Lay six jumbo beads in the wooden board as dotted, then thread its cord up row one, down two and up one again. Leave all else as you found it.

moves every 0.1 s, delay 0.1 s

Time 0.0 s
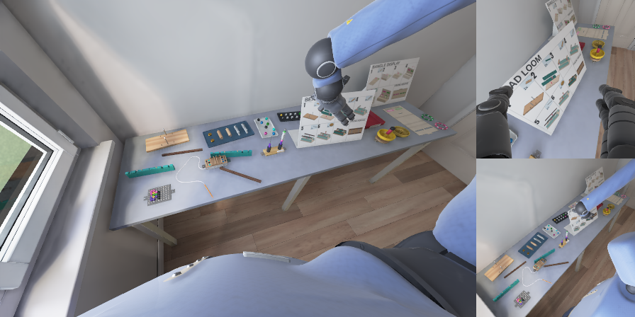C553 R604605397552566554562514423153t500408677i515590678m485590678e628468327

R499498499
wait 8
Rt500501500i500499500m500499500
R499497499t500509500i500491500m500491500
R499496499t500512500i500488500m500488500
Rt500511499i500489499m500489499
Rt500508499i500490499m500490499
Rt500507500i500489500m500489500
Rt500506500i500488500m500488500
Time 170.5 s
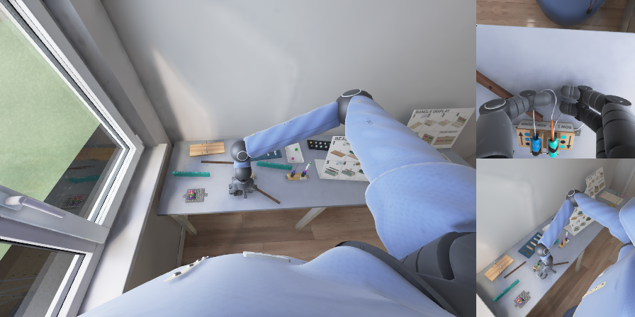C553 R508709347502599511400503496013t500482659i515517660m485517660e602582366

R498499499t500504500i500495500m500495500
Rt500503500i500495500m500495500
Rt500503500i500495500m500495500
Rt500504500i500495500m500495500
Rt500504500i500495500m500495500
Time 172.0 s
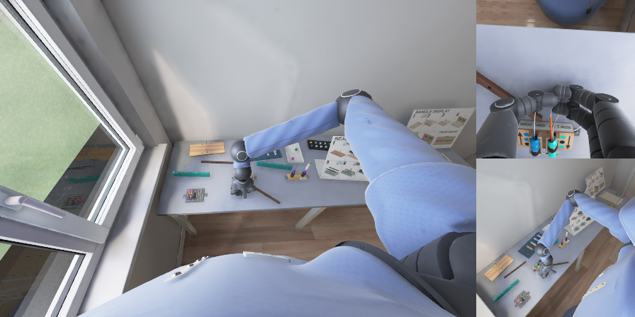C553 R508709347502599511400503496000t500493658i515504660m485503660e602582366

R497494507498500498500e494488505
R497494508498500498500e490483507
R497495509498500498500e490482507
R498497510e494487504
R499498511e497490502
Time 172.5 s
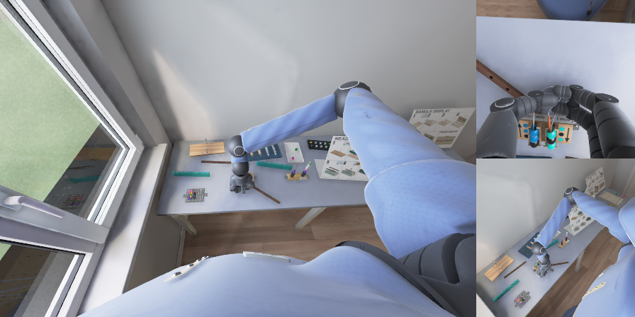C553 R507707351505600507400505495000t500493658i515504660m485503660e598576369

R498498511500500499500e499497501
R498498509499500499500e499500500
R499499507e500498500
R499498504e501497500
Re501501499
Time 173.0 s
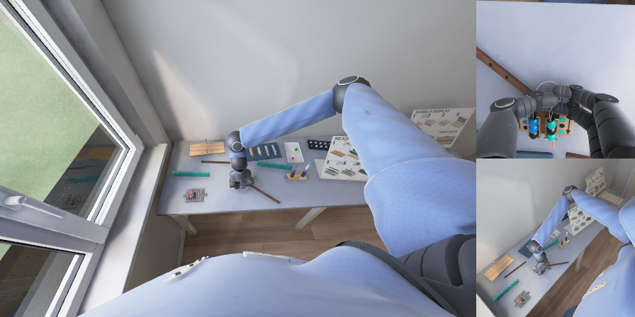C553 R507707357506600506400507495000t500493658i515504660m485503660e596573370

hold
hold
hold
Rt500500499i500501499m500502499
Rt500493500i500508500m500510500
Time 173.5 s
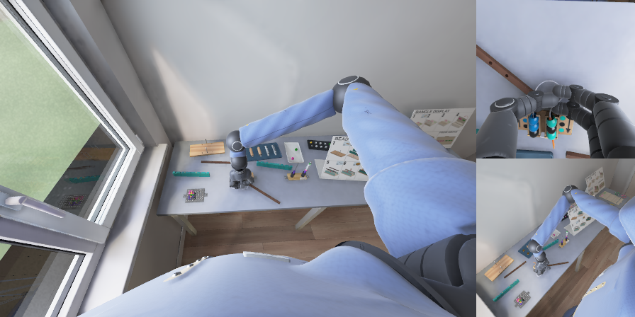C553 R507707357506600506400507495000t500493658i515504660m485503660e596573370

Rt500488500i500513500m500513500
Rt500488501m500513501
Rt500493501
Rt500498500m500503500
Rm500501500
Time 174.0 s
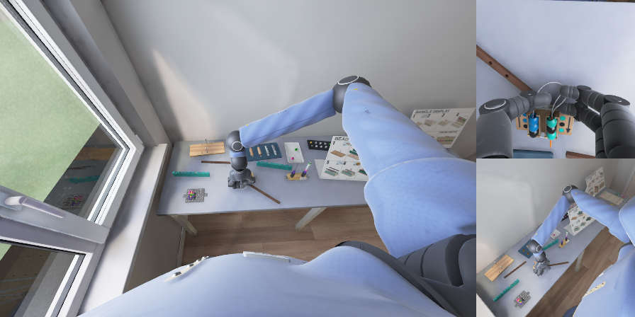C553 R507707357506600506400507495013t500481659i515517660m485517660e596573370

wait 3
R497494499
R496488498
R496479498
R499475502
R501478515499500504500
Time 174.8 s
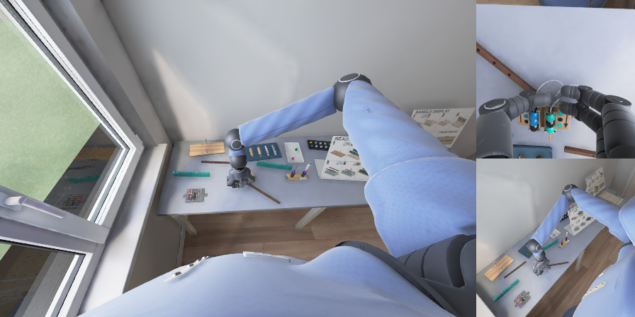C553 R506703356506600506400506495014t500481658i515517660m485518660e596570370

R503486529497500509500e542492488
R505492540496500512500e550498483
R504497541497500513500e545503482
R502501538498500512500e534504485
R501503532498500509500e523506489
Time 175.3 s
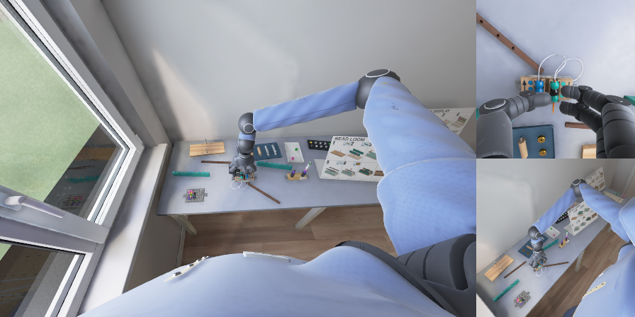C553 R507696372491600501400491495014t500481658i515517660m485518660e613566365

R500505523499500505500
R499506514
R499504506501500501500
hold
hold
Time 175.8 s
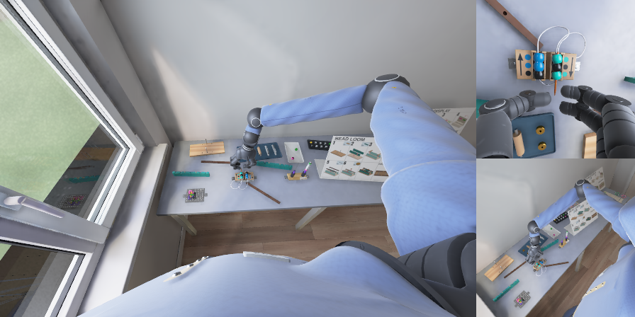C553 R507699383483598499402483495014t500481658i515517660m485518660e618568362

hold
hold
R499502500499500500500
R498505500
R498507499499501500500
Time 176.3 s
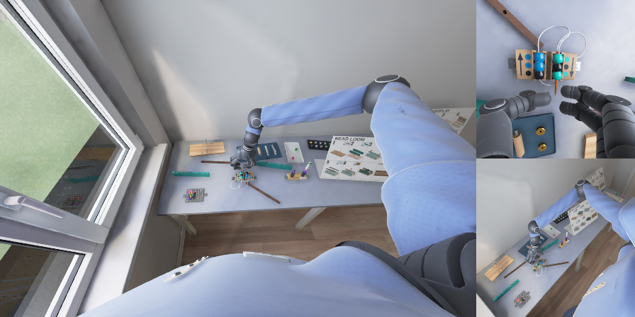C553 R507699383482598499402482495014t500481658i515517660m485518660e618569362

R498508499499501499500
R498507499
R498505499
hold
hold
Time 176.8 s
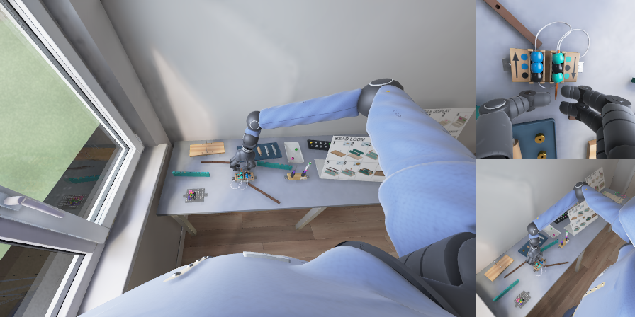C553 R506703383483599498402483497014t500481658i515517660m485518660e616572362

hold
Rt500505500i500495500m500495500
hold
Ri500495500m500495500
R499499499t500504500i500495500m500495500
Ri500495500m500495500
